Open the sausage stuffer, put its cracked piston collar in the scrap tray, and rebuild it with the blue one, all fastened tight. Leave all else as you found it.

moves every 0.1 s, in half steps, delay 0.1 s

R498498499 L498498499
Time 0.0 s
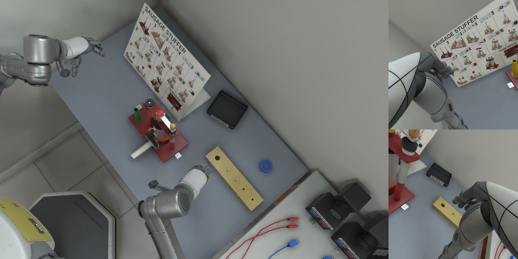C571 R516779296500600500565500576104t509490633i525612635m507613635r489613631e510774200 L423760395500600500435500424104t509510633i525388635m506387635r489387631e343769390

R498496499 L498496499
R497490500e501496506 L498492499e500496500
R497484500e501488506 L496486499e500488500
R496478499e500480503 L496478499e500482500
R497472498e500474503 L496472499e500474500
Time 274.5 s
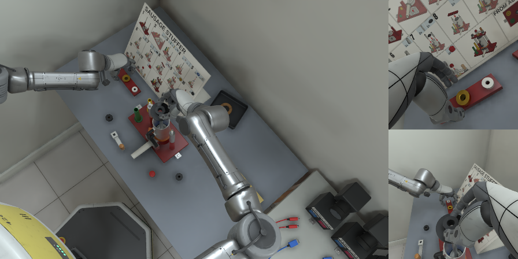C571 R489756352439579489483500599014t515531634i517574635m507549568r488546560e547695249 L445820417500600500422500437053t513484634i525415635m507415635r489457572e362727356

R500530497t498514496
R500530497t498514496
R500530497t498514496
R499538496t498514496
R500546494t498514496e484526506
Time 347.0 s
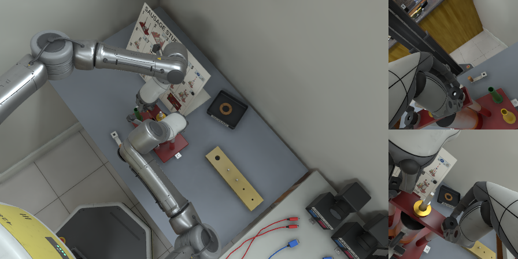C571 R499770339499600500573500568012t515531634i516570635m507549567r489547560e518739243 L478770365500600499571500570022t515469634i526430635m507431635r489453560e418694363

Rt501513497i502488497 L499496496501502502500t500489497i499506498m500506498
R500498497502506499500t500502500i500498500 L499496496501506502500t500498500i500501500m500501500e516492494
R500498497500500500500t500499500i500501500 L500496497500500500500t500501500i500499500m500499500e514482498
R500498497500478500500 L500496497500478500500e503484503
R502498499500452500500t500499500i500501500 L500498497502452499500i500499500m500499500
R500498497500426500500i500501500 L499498498502426499500t500501500i500499500m500499500
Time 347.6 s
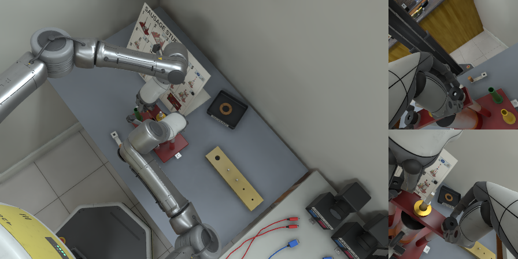C571 R499770339500600500570500571015t515529634i516572636m507549567r489547560e520738243 L478770365500600500568500573025t515471634i526429635m507430635r489453560e419691364

R500498497500406500500t499497500i500504500e581444460 L497498497500408500500t499504500i500496500m500496500
R500498497501396502500t499495500i500505500m500499505r500498504 L496498498500396500500t499506500i500493500m500493500r500502504
R499498498501390502500m500499506r500497507 L496498498499392498500t499506500r500501505
R499496498500390503500t500498500m500500506r500497507 L494498500499390498500t500502500i500497500r500501506
R500496497500392503500m500500507r500499506 L496498501499392498500r500501506
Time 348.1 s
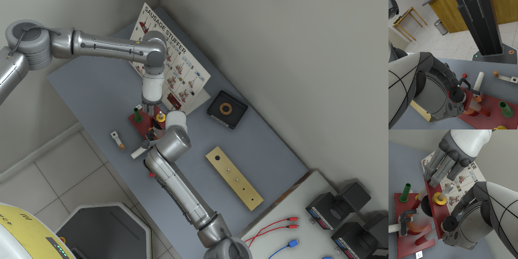C571 R499771339501600499494501600022t514524634i516577636m507548571r489545564e539723235 L478770364499600501492499600037t514476634i526422635m507424635r489454563e400693370

R502496496500396503500m500500506r500500504 L497500500500396497500i500501500r500501505e404494513
R503494497500400503500m500500502r500500503 L496500498500400497500r500502504
R503492500500404503500m500500502 L497498497500404497500
R499494498500406503500m500500502 L498498494500408497500r500501502e430544486
R496494498498402504500 L501498492502404496500r500500501e431612459
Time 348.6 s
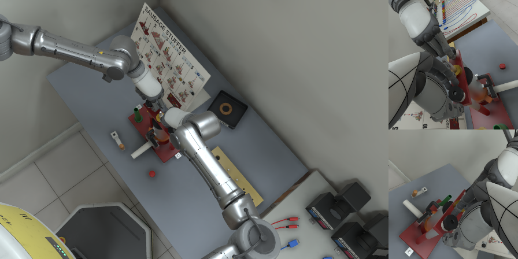C571 R500770339502600500416502555023t514524634i516578636m507548577r489543571e547698247 L478770365498600500415498553038t514476634i526423635m507423635r489456570e376691374

R496494498497394503500 L499498493502396496500e447640440
R496496498498390501500 L497498497502390496500
R496498498498388501500t500501500i500498500 L499498498503390497500m500501500
R497498497497392500500t501505500i500495500 L502498499504392499500t500497500i500504500m500504500
R499496496499398498500t501508500i500491500 L503498497504398499500t501493500i500507500m500508500
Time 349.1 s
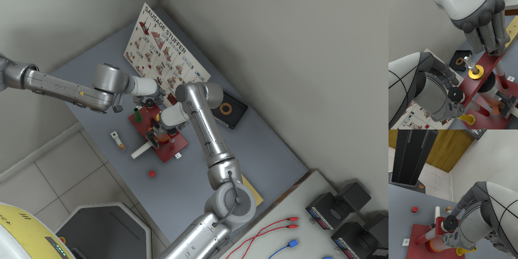C571 R499770340500600501407500463022t514524634i516577636m507547580r489543571e532696269 L478770365499600499407499463038t514476634i526423635m507423635r489457571e366721361

R499496496499414498500t501507500i500494500 L502498496503414500500t502490500i500510500m500510500
R499496496497434497500t501505500i500499500e442488546 L499496496503434500500t501491500i500505500m500505500e555540466
R499496496497460497500t500501500i501496499 L499496496504460502500t500502500i500505500m500504500
R499498496499484498500t501512496i502483495m500500499r500500499 Lt500493498i499504499m500505498r500500499
Rt502523492i504472491m500500496r500500497 L502498496501496502500t502481494i498509497m500510496r500500497
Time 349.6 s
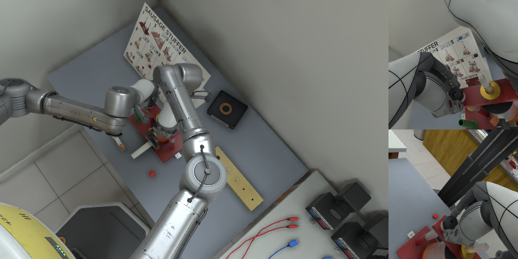C571 R499770340500600500451500413014t515531635i516573636m507547580r489543571e517694282 L478770365501600500451500413025t515471635i526430636m507430636r489457571e377735350

Rt503530488i506467487 L499498496t503469489i497513495m499514493
Rt503529489m500500497r500500497 Lt503470489i498514495r500500497
R502496496500510500500t503530489m500500497r500500497 L500498497500510500500t503470489i498516495m499515493r500500497
R502496496500526500500t503530489m500500497r500500497 L500498497500526500500t503471489r500500497
R502498496502546499500t503530488m500500497r500500497 L500498497500546500500t503471489r500500497
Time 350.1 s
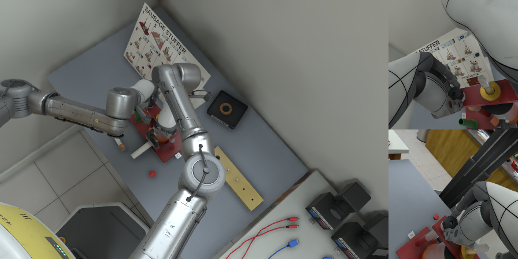C571 R499770340500600500450499413011t516532634i516570636m507548575r489544567e517694282 L478770365500600500450500413021t515469634i526431635m506432635r489456567e377735350

R502498496502562499500t503530488m500500497r500501497e538506470 L500498497500562500500t503471489r500499497
R502498496501574502500t503529488m500500497r500501497 L500498497500572500500t503471489m500514494r500499497
R502498496501580502500t503529488m500500497r500501497 L500498497500578500500t502471489r500499497e462432548
R502498496501582502500t503529489m500500497r500501498 L502498496500582500500t502471489
R502496496501582502500t503529489m500501497e558508435 L500498497499582498500t502470489r500499498
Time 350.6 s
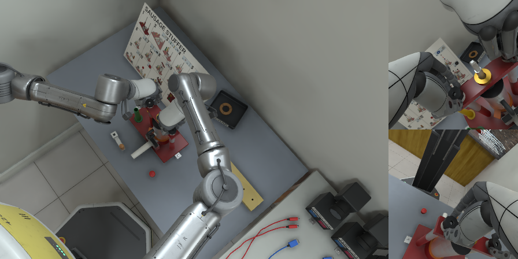C571 R499770340501600500412500453011t516532634i516570636m507548570r489545562e529696272 L478770365499600500412500453021t515469634i526432635m506432635r489455563e367724359

R502496496501582502500t503529489r500502499 L500498497499582498500t502470489
R500498497501582502500t503529489 L500498497497580500500t502470489r500499499
R500498497503582500500t503530489 L500498497498580501500t502470489r500499499
R502498496503582500500t503530488e542498435 L500498497500580500500t502470489e552438527
R502498496503582500500t503530488 L500498497500580500500t502470489
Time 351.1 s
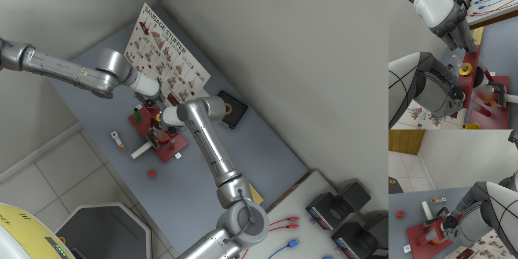C571 R499770340501600499403501526011t516532634i516570636m507549568r489547560e543698254 L478770365500600500403500526021t515469634i526432635m506433635r489454560e368701371

R502498496501582502500t503530488 L500498497498582501500t502470489
R500498497501582502500t503530488 L500498497498582501500t502470489i497516494
R500498497503582500500t503530488e497562450 L500498497498582501500t502471489
R500498497503580500500t503530488 L500498497501584502500t502471489
R499498498503582500500t503530488 L500498497501584502500t502471489
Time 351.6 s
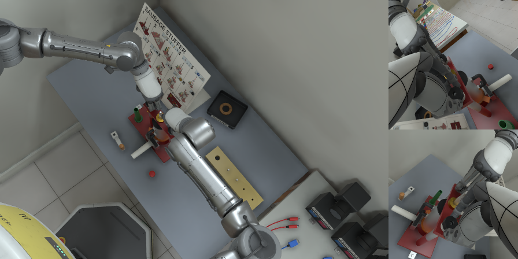C571 R499770339500600499447501584011t515532634i516570635m507549567r489547560e548703240 L478770365501600500445501584021t515469634i526431635m506433635r489454560e384696372

R499498498502582499500t503530488 L499498496500584503500t502471489
R499498498502582499500t503531488 L499498496500584503500t501471490
R500498497500566497500t503531488 L499498496503568503500t501471489i498518494m500512495
R500498497500546497500t503531489 L497498497503546503500t501471489
R499498498499534498500t503531488 L496498495501534502500t501471489
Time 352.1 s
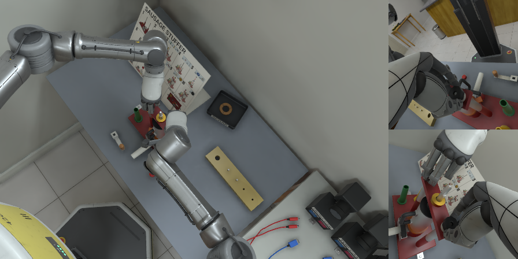C571 R499770339499600500513500599012t515531634i516569635m507549567r489547560e538724235 L478770365501600499512500599020t515468634i526430636m505434635r489454560e404697368

R497498497500496500500t503531488 L497498497500496500500t501472490
R499498496t503532488i505471488 Lt501471490
Rt503532488 Lt501472490
Rt503532488 L499498496t501472489
Rt503531488i501470487 Lt501472489
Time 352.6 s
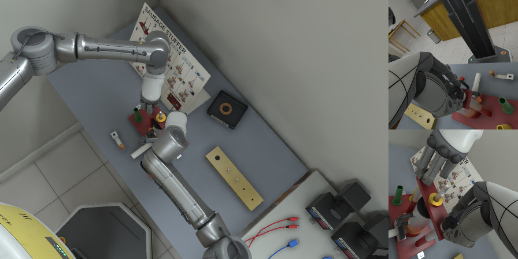C571 R499770339500600500518500598012t515531634i521569636m507549567r489547560e537726235 L478770365501600499516501599019t516468634i527431636m505434635r489454560e405697368

R496498498500500500500t504531488 Lt500473490
R496498498500510500500t504531488 Lt500473490m501511495
R497498497500522500500t504531488i504471488 Lt500474490i496517494
R500498497500538500500t504531488 Lt500474491
R497498497500550500500t504532488e463528524 Lt500474491
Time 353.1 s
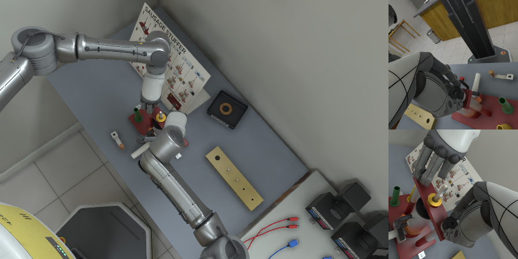C571 R499770339500600500526500597012t515531634i517569635m507549567r489547560e535728236 L478770365501600499516501599020t516468634i527431636m505434635r489454560e405697368

R497498497500546500500t505531488 Lt500473490
R496498498500532500500t505532488 Lt500473490
R499498498500488500500t505531488 L497498497500500500500t500473490
Lt500474490
Lt499474490
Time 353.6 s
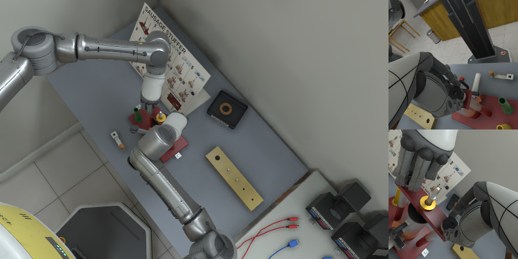C571 R499770339499600500548500588012t515531634i520569636m507549567r489547560e530732239 L478770365501600499516501599020t516468634i527431636m505434635r489454560e405697368

Lt499474490
Lt499473490
Rt503518495i501483495 Lt499485496i498510497m501506498
Rt500502500i500498500 Lt500499500i500501500m500501500
Rt500499500i500501500 Lt500501500i500499500m500499500
hold
Rt500500499i500500499 Lt500500499i500499500m500499500
Rt500500499i500501500 Li500499500m500498500
Rt499496500i500504500 Lt499504500i500495500m500495500
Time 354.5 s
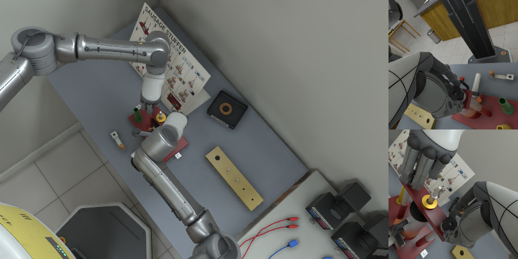C571 R499770339499600500544500590015t515528634i519571636m507549567r489547560e530731238 L478770365501600499516501599024t515471634i527429636m505433635r489454560e405697368

Rt499494500i499508500m500499505r500498505 Lt499507500i499492499m501488499r500502505
Ri498506499m500498508 Li499494500m502488500
Rt500498500i498503500m499498508r500499506 Lt500503500m502494500r500501507
R499492498i498500500m499500507r500499506 L500490497i499500500r500501506
R499478498t500501500m499500505r500499505 L500478497t500499501m500502501r500501506
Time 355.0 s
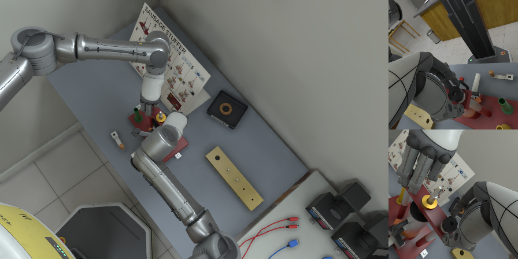C571 R499770339499600500544500590023t514523634i517578636m507546576r489545566e530731238 L478770365501600499516501599040t514477634i526422636m507421635r489456566e405697368

R495466491t500502500i499499500r500499504 L493466495500494500500
R488458479500498500500t500501500m500500502 L482464491500484500500m500501500
R473458462 L468470487500474500500
R458468441500496500500e509500482 L460484484500468500500
R447478425499494498500 L459494485500464500500
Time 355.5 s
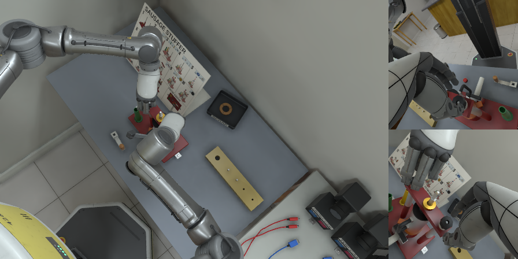C571 R495761334499600501543500590022t514524634i516578636m507547580r489544571e532730238 L474763363501600500502500600038t514476634i525422635m507422635r489457571e397694371

R442484416499494498500 L460502484500462500500
R444498416500494500500 L465508483499462498500
R449522425498494501500e490526464 L469514485499464498500e439502502
R459550440497494500500e489526459 L471520488500464500500
R474576460497494500500e487526456 L472526489500464500500
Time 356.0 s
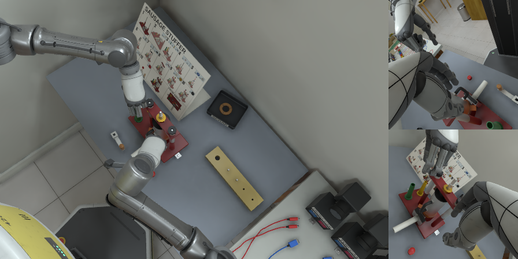C571 R481762314500600501538499593022t514524634i516578636m507547580r489544571e531735229 L465765360501600501469500595038t514476634i525422635m507422635r489457571e378695373

R485596476498494501500e487526454 L475532489499462498500
R490604485500494500500e485524458 L478536490499462498500
R494606490500494500500e485522463 L478536490500464500500
R498606491500494500500e483520467 L478536490500464500500
R498606491500494500500e481520471 L478536490500462500500
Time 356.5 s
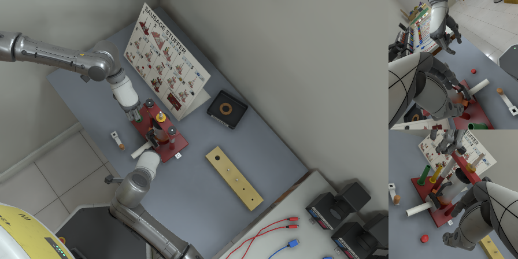C571 R478788309500600500533500595022t514524634i516578636m507547580r489544571e526742218 L458774358500600500438500579038t514476634i525422635m507422635r489457571e364697371

R496606493501494502500e478520477 L480536488500462500500
R496602493501494502500e477520483 L479536491502464499500
R498592494e477520488 L478536490502464499500
R498576494502496499500e478516493 L478536490502464499500
R499554496e483512496 L480536488500464500500
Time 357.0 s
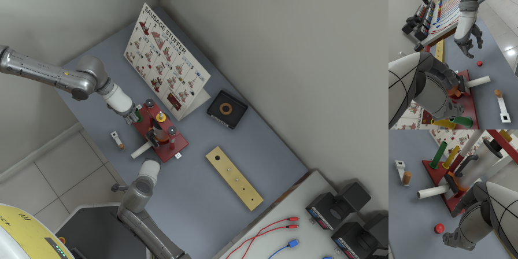C571 R477815308500600499528501596022t514524634i516578636m507547580r489544571e520748212 L453785356500600500415500553038t514476634i525422635m507422635r489457571e352702367

R499532496e490506498 L480536488500464500500
R500514497501500502500 L480536488502462499500
L480536488502462499500
L480536488502462499500
L481536490502464499500
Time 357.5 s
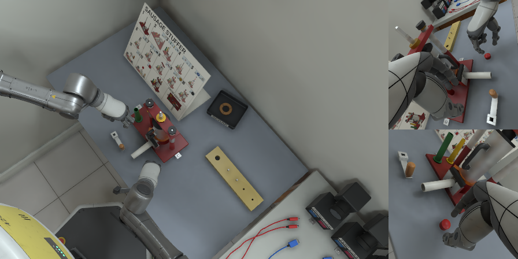C571 R477821308500600500527500596022t514524634i516578636m507547580r489544571e518749211 L447794354500600500402500522038t514476634i525422635m507422635r489457571e342714358

L479538491500464500500
L479538491501462502500
L479538491503462500500
L478538490503462500500
L478538490501462502500
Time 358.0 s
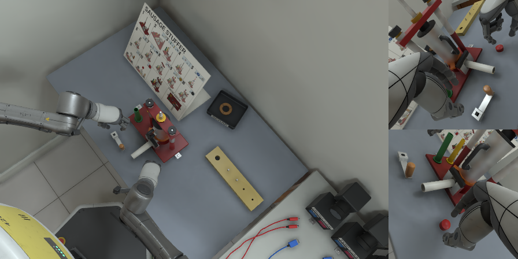C571 R477821308500600500527500596022t514524634i516578636m507547580r489544571e518749211 L442804352501600500401501488038t514476634i525422635m507422635r489457571e333731341

L479536491501462502500
L479538491503462500500
L479538491503462500500
L478538490501462502500
L481536490501466502500
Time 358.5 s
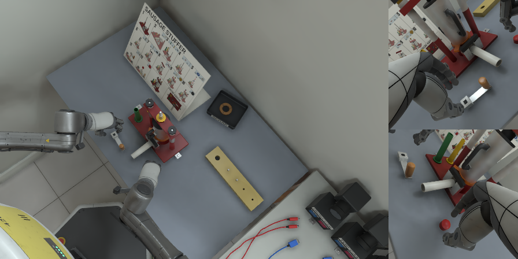C571 R477821308500600500527500596022t514524634i516578636m507547580r489544571e518749212 L437814350501600500411501454038t514476634i525422635m507422635r489457571e330745319

L484530490501472502500
L488520495501480502500
L493510498501488502500
hold
hold
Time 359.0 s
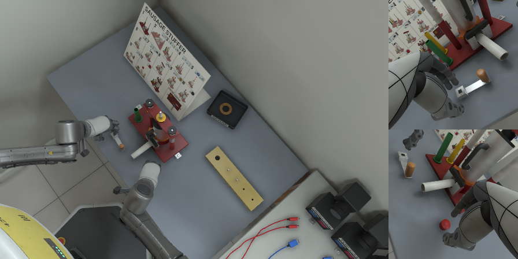C571 R477821308500600500527500596022t514524634i516578636m507547580r489544571e518749212 L433820348500600500422500438038t514476634i525422635m507422635r489457571e332753304

hold
L500498497
hold
R499500498
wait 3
R505510503 L508508506500504500500
R509522511 L516520513500508500500
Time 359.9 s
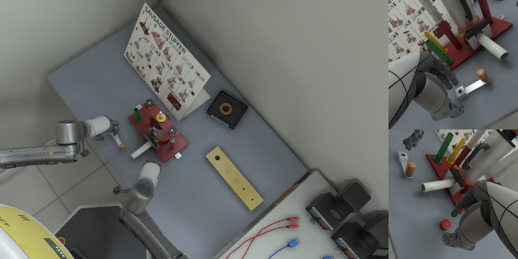C571 R477822308500600500527500596022t514524634i516578636m507547580r489544571e518750212 L434821349500600500421500439038t514476634i525422635m507422635r489457571e333753304

R512530514500498500500 L520530517500510500500
R510534512 L519536516499508498500
R506534508 L511536509
R501528502 L504528502502502499500
R500516497 L500516497
